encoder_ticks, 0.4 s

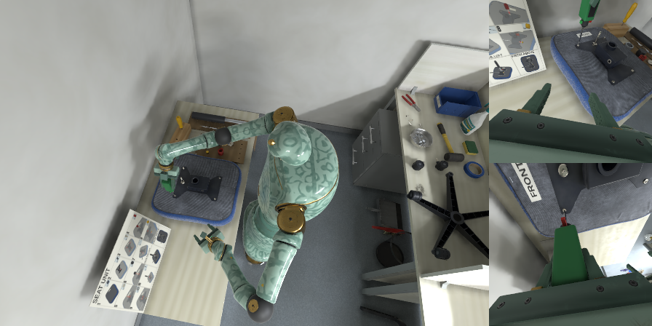R joints 68 -1 -40 47 87 -104 -18, 610 -5 240, 7 42 -90, -99 15 0, 42. L joints 80 71 -114 124 26 -19 -128, 419 208 186, 53 -56 -64, -74 -67 -1, 72. Torso joints 394. Base. Camera 263 524 1517, -3 -47 -88, -100 -2 4
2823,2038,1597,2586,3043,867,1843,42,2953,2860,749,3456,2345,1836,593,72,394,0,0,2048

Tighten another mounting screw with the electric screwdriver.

2817,2039,1598,2583,3036,881,1830,33,2955,2859,747,3455,2347,1838,592,72,393,0,0,2048
